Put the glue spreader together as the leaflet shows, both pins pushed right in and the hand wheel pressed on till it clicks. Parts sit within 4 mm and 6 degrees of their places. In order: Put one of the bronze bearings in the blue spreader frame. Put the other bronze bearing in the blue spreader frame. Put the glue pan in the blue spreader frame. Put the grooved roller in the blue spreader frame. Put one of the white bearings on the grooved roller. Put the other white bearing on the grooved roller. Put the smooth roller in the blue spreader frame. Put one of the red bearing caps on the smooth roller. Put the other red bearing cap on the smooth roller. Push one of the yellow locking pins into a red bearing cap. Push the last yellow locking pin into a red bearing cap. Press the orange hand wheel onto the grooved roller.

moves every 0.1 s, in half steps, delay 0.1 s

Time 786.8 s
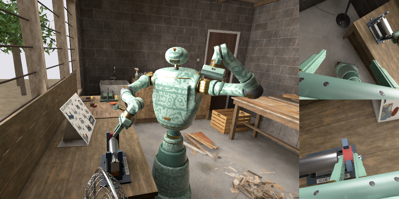C516 R452620468446583487476500597021e461572544 L574546461466591475417483553110e645546475

hold
hold
hold
R503500502500500500510
R504498501500500500509
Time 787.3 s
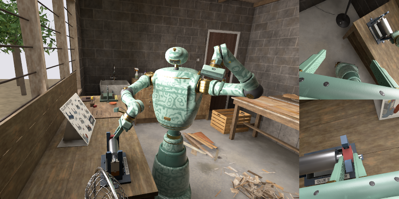C516 R452622468446583487476500597021e462573544 L574546461466591475417483553110e645546475

hold
R500498500
hold
hold
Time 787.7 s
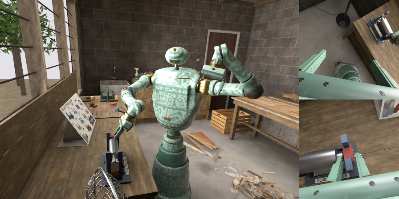C516 R453622468446583487476500597030e462573544 L574546462466591475417483553110e645546475

R499484502
R500462503
R498434506498502499500
R493412512497506495500
